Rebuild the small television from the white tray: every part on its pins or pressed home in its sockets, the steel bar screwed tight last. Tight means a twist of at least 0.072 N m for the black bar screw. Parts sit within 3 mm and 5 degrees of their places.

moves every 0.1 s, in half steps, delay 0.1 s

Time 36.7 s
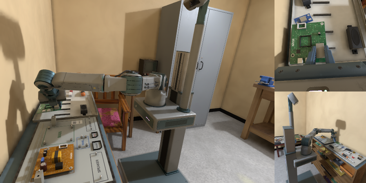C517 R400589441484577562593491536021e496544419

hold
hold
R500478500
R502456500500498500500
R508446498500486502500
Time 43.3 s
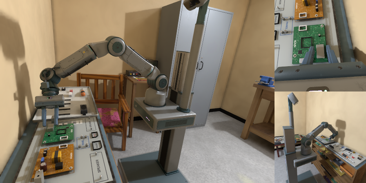C517 R413592399524577441406502465036e471505464

R470488565498522500500
R460496583498528500508
R453498601498532500500
R447498611500536500509
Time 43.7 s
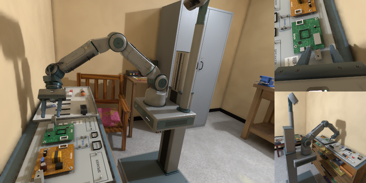C517 R407589411515576437402502479051e472500471

R445496617500540500500
R443498622500540500509
R443498622498540500500
R443498622498540500509
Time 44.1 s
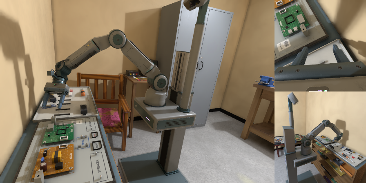C517 R395589436497576435400502507069e471496481

R443498624500540502500
R445496621500540502509
R443496624500540502500
R445496621500540502509
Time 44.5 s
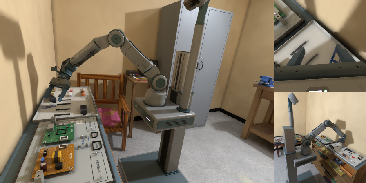C517 R382588465475575439408501539087e469495493

R445498621500538502500
R451498613500536500506
R457500599500532500500
R464498579500526502500
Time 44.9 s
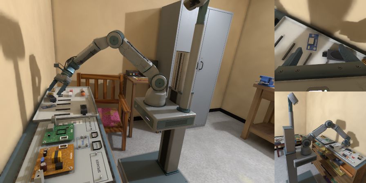C517 R370588490459575448422501563102e467497500

R474498559500520502500
R483500538500514502500
R492500518
R498498504500502500503
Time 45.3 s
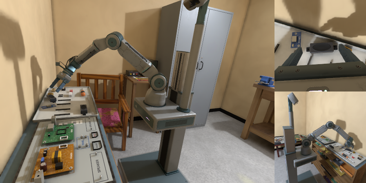C517 R365588501452575454431500572102e465499503

hold
R500500498
hold
hold
hold
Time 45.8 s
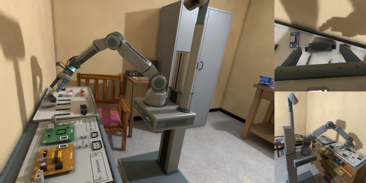C517 R365587501452575454431500572105e465499503

R490514486
R477530475
R473544469
R479548475
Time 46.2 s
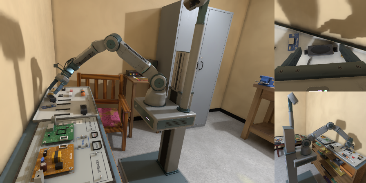C517 R362593497452575454431501572105e462503501

R488546486
R494538494
R498520500
hold
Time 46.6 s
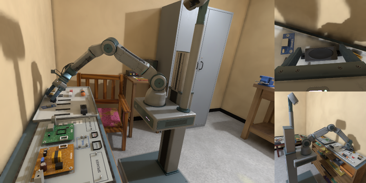C517 R360601495452575454431500572105e459508501

R502500500
hold
R500500500500498500471
hold
hold
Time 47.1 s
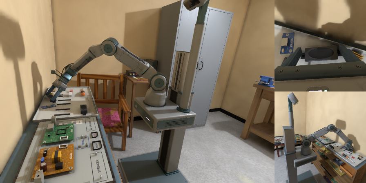C517 R360601495452575454431500572099e459508501

hold
R500496500
R500478500
R502454496
R514438484500502500500
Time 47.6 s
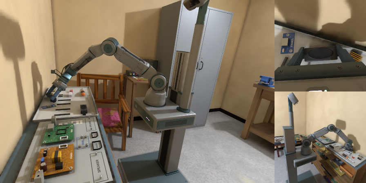C517 R360599495453575454430500572087e459507501

R527438467500504500500
R541458449500504500500
R552482433500504500500
R566496416500506500500
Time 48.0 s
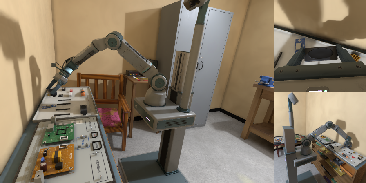C517 R365588489451575455432500573087e467498496

R576498404500508500500
R581498396500508500500
R581500396500508498500
R583500394500508498500
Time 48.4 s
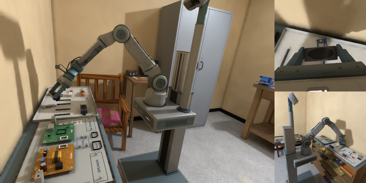C517 R382587466448574458437500578087e481484487

R583500394500508498500
R585500396502508500500
R583500396500508500500
R585502394500508498500
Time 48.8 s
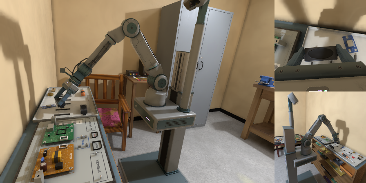C517 R400587444446575461442500581087e493478479

R583502394500508498500
R583500394500508500500
R583498396500508500500
R583500394500510500500
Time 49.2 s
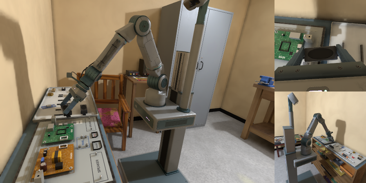C517 R418587422444575465447500585087e508477463

R581500394500510500500
R583500392500508500500
R583500394500508500500
R583500394500508500500
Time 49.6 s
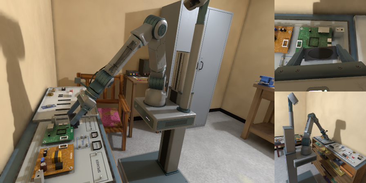C517 R436587400442575469453500588087e527481447

R585500394500508500500
R583498394500508500500
R581498396500508500500
R577500400500508500500
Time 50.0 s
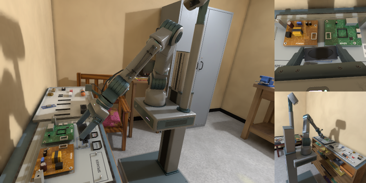C517 R454587377440575472458500591087e542488438

R574500406500508500500e549540463
R562500420500506500500
R550504437500504500500
R531516461
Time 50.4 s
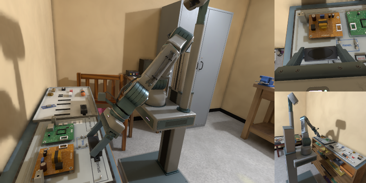C517 R468587359439575476463500593087e550495431

R517526480500502500500
R506520492
hold
R500500500
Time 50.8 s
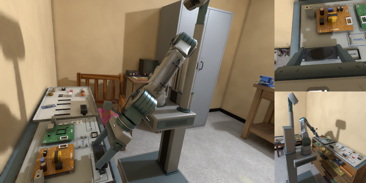C517 R472591354438575477464500593087e551499428

hold
hold
R496502498
R494504494500500498500
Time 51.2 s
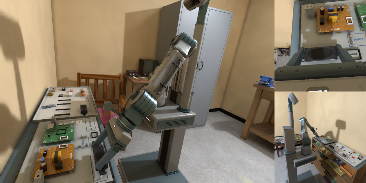C517 R472591354439575477464500593087e551499428

R496506494
R498506498
R500508500
R500508500
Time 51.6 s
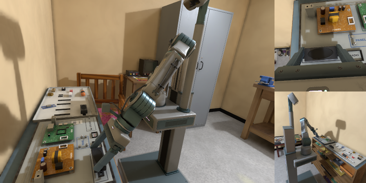C517 R471593353439576477464500593087e550500427

R500508500
R500508502
R500510500
R500508500
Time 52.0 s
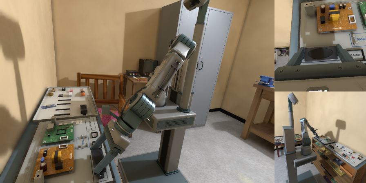C517 R471595353439576477464500593087e550501426

R500508500
R500508500
R500506500
hold
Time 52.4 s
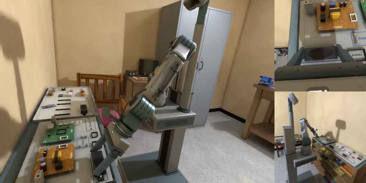C517 R471596353439576477464500593087e550502426

hold
R500500500
hold
hold
hold
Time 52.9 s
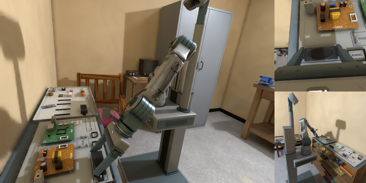C517 R471596353439576477464500593087e550502426

R500500500500500500513
hold
R500498500
R500484502
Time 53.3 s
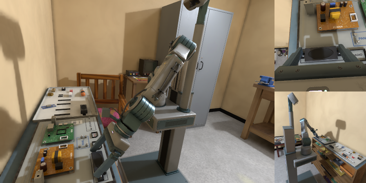C517 R471596353439576477464500593100e550502426

R500468504
R494464518
R487470534
R479484553500500498500
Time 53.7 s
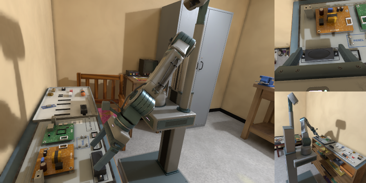C517 R470591356439576477464500593100e549498428

R474492571
R466496589502502498500
R463498605502502498500
R457498613502502496500
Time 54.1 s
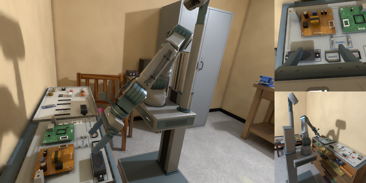C517 R463589375440577478465500594100e547488437

R457498617502502496503
R455498619
R457498619500500498500
R457496619502502496500
